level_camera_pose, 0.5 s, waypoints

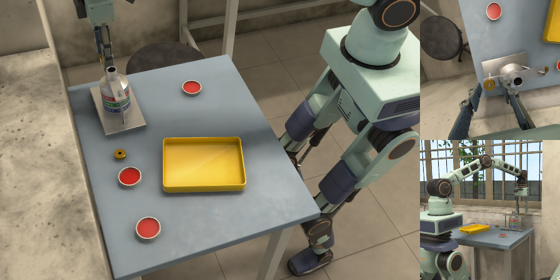R -232 781 911, -1 100 0, 41 1 -91, 48. Base. Camera 929, 4 78 63, 100 -5 0
R442695478499600500541501409048 B500500500

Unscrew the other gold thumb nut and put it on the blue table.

R442696478499600500541501409022 B501500500
